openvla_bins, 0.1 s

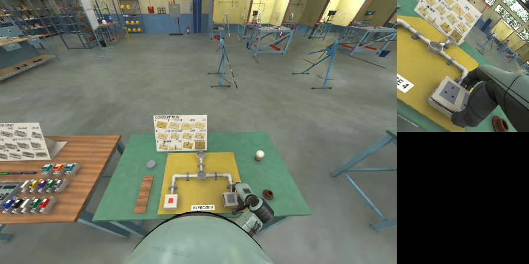R 229 390 778, 0 71 71, -3 -70 71, 69, tips 19 13 149, 31 101 150, 8 101 150, -13 52 67. Base. Head 0 45. Camera 891, 0 -71 -71

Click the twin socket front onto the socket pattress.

128 131 132 128 128 128 121 128 128 128 128 128 128 128 128 128 128 128 128 128 128 128 128 128
